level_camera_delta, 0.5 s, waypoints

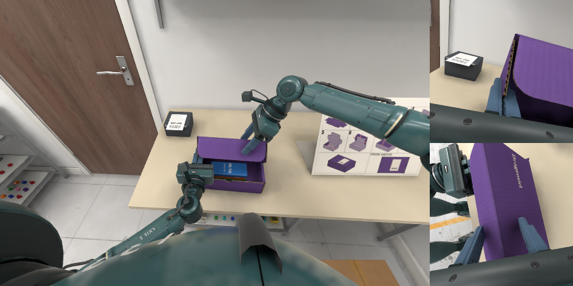R 98 395 379, -45 89 -4, 8 9 99, 57. L -55 455 397, 5 3 100, 100 -2 -5, 2. Base. Head 11 46. Camera 581, 0 72 70, 100 0 0

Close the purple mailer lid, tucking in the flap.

R501503501500500500499 L500500500499500500520 B500500500 E500499
